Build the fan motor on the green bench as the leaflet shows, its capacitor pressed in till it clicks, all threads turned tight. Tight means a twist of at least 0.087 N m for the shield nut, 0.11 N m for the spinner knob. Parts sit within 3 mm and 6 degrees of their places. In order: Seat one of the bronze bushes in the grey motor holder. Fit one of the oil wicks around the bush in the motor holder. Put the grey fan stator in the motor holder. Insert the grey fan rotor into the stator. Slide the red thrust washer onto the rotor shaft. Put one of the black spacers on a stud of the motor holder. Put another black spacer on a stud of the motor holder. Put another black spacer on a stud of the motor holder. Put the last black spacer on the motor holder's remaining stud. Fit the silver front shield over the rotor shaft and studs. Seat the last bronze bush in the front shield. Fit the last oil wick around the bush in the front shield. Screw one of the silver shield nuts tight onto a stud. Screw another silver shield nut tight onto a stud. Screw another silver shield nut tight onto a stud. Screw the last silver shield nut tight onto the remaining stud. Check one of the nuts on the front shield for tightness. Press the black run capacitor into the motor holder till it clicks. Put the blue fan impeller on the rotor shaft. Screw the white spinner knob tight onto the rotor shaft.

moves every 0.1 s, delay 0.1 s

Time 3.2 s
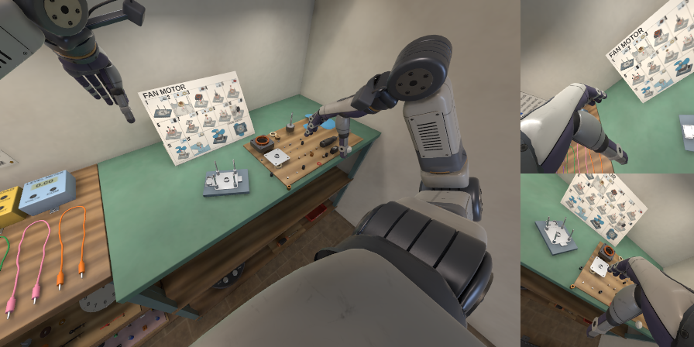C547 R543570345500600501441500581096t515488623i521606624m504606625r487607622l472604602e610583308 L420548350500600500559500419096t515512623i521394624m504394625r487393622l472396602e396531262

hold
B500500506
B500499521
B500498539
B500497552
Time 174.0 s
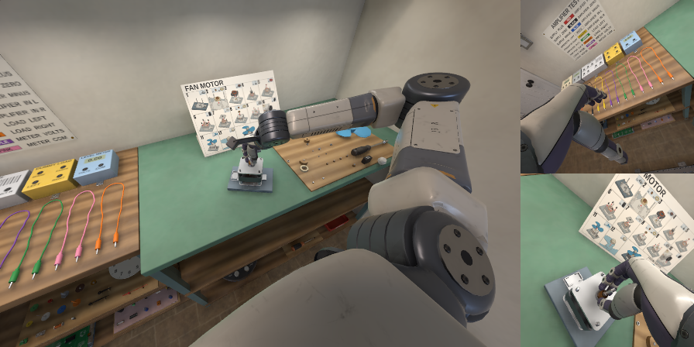C547 R491605365496600504457495590011t514532624i524559625m506558625r490543556l478542551e587541338 L370555238500600500559500419096t515512623i521394624m504394625r487393622l472396602e385550147

Rt500496500i500506500m500507500r500500504l501497503
Rt501498500m500504500r500499503l500499503
Ri500501500m501501500r500498506l501499506
Rr500498505l500499504
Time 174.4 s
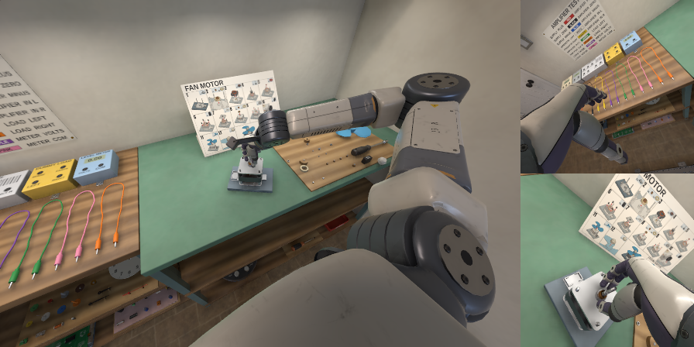C547 R491605365496600504457495590022t515529624i524565625m506565625r490542559l478540554e587541338 L370555238500600500559500419096t515512623i521394624m504394625r487393622l472396602e385550147

Rr500500504l501499504
R500499500r500500502l500500502
R500497500r500500502
R500493500l500500501
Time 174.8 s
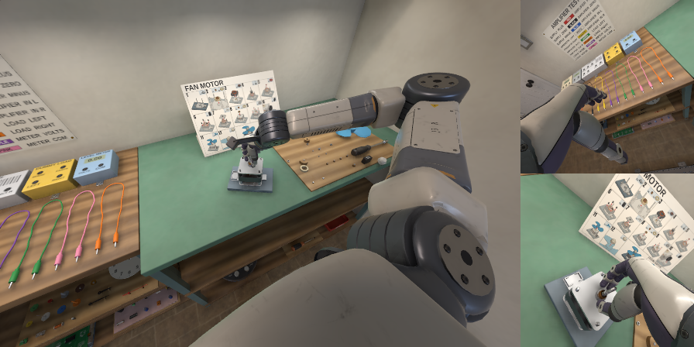C547 R492605365496600504457495590022t515529624i524565625m507565625r490541564l479539559e587541338 L370555238500600500559500419096t515512623i521394624m504394625r487393622l472396602e385550147

R500488500
R500482500
R500477499
R500476499
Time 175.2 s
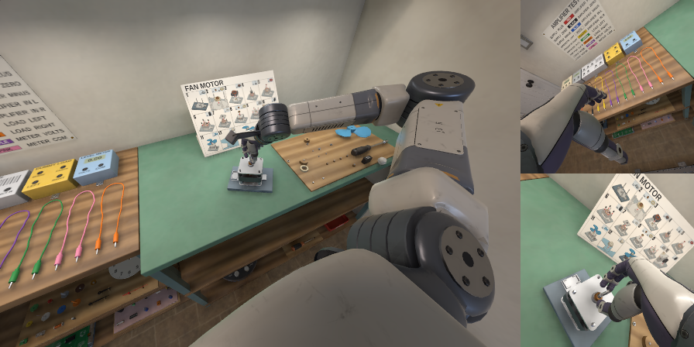C547 R492600365496600504457495590022t515529624i524565625m507565625r490541566l478539560e587540338 L370555238500600500559500419096t515512623i521394624m504394625r487393622l472396602e385550147

R500479500
R500486500
R500492501
R500496500
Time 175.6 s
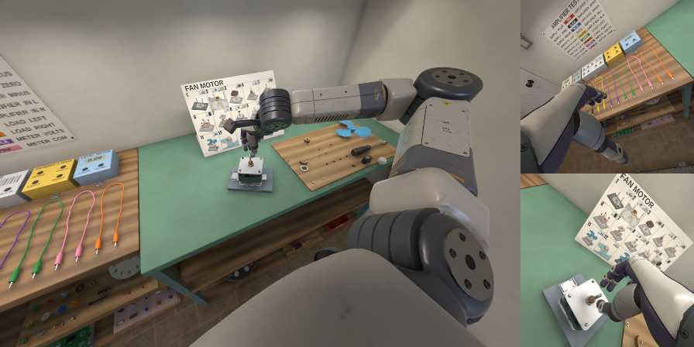C547 R492593365496600504457495590022t515529624i524565625m507565625r490541566l478539560e588538337 L370555238500600500559500419096t515512623i521394624m504394625r487393622l472396602e385550147

hold
hold
hold
R500496500t500489500i500511500m500511500
R502493501500499500500
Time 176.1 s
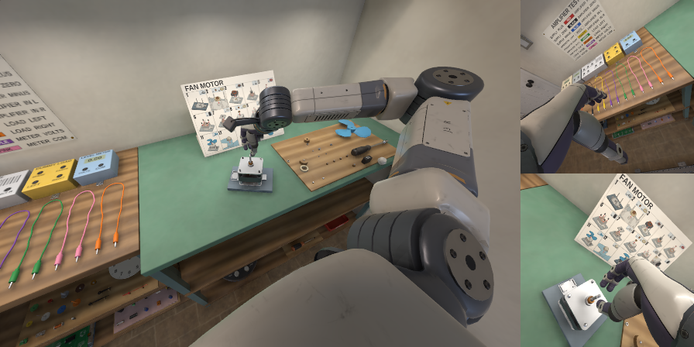C547 R492592365496600504457495590022t515528624i524565625m507565625r490541566l478539560e588538337 L370555238500600500559500419096t515512623i521394624m504394625r487393622l472396602e385550147

R509490503500497500500
R519491505500494500500
R532495508500491500500
R543501510499487499500
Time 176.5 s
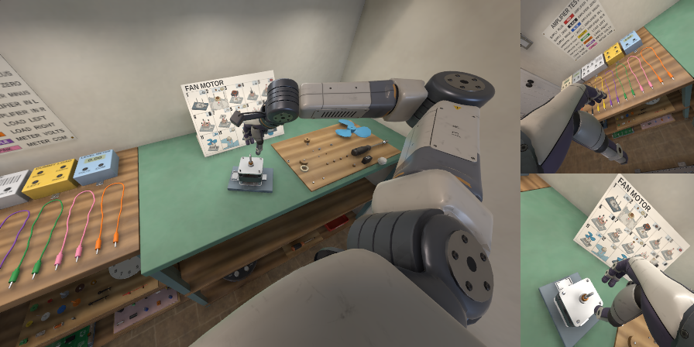C547 R496588366496600504452495588043t515518624i524576625m507576625r490541566l478539560e592540335 L370556238500600500559500419096t515512623i521394624m504394625r487393622l472396602e385550147

R553508512499484499500
R559512514499482499500
R562517515499481499500
R562521515499481498500
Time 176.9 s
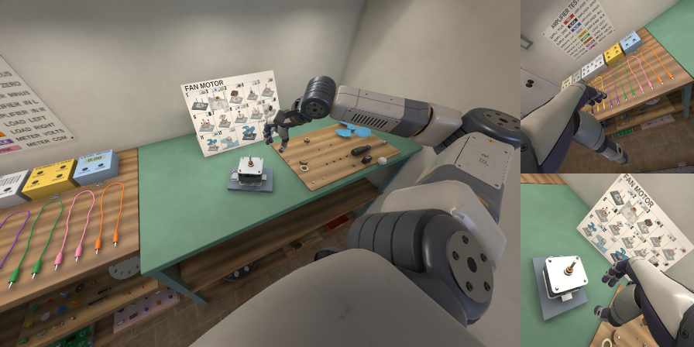C547 R516591370497600502435497576043t515518624i524576625m507576625r490541566l478539560e608551321 L370555238500600500559500419096t515512623i521394624m504394625r487393622l472396602e385549147

R560527514500481498500e521528463
R556532514500482498500e515524470
R545538511500485499500
R535543509500488498500
